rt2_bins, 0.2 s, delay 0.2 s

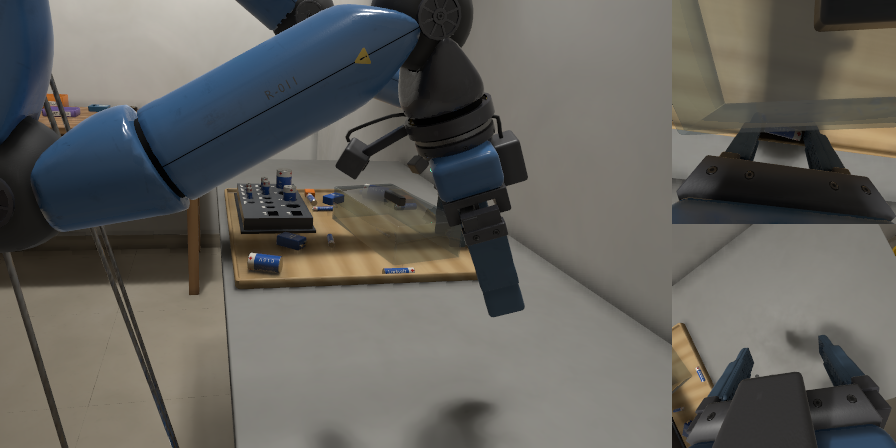R 472 -221 938, 42 -1 -91, -29 -95 -12, 94. L 658 235 799, 0 0 -100, 3 100 0, 59. Base. Camera 224 -622 1121, 23 92 -32, 97 -22 7

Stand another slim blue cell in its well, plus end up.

0 128 128 128 128 128 128 0 128 128 128 128 128 128 204 128 128 128
